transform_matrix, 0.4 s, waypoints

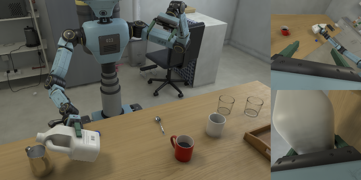R 750 -336 120, 100 0 -7, -6 -40 -91, 92. L 457 177 424, 48 -74 -48, -74 -63 22, 110. Camera 1426 -319 784, -79 29 -54, 36 93 -2
right matrix: 0.024 -0.064 0.998 0.750 -0.915 -0.403 -0.004 -0.336 0.403 -0.913 -0.068 0.120; gripper: 0.092
left matrix: 0.466 -0.743 0.480 0.457 -0.248 -0.631 -0.735 0.177 0.849 0.224 -0.478 0.424; gripper: 0.110

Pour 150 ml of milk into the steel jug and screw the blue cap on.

right matrix: 0.019 -0.054 0.998 0.749 -0.917 -0.399 -0.004 -0.335 0.399 -0.915 -0.057 0.125; gripper: 0.083
left matrix: 0.465 -0.744 0.480 0.456 -0.248 -0.630 -0.736 0.178 0.850 0.223 -0.478 0.424
